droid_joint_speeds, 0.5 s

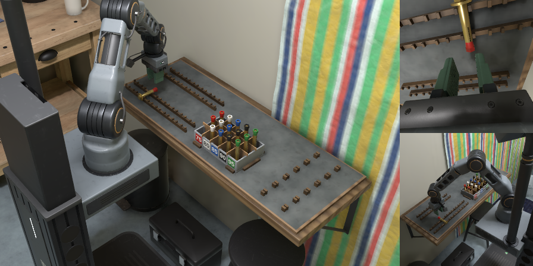R joints -33 33 102 -1 46 35, 449 252 96, 0 -2 -100, 2 100 -2, 29. Torso joints 541. Base. Camera -535 -1077 1216, 51 56 -65, 74 -67 1

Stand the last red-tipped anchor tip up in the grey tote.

[-0.01, 0.06, -0.04, 0.00, -0.03, 0.01, 0.69, 0.000, 0.000, 0.000, 0.000]
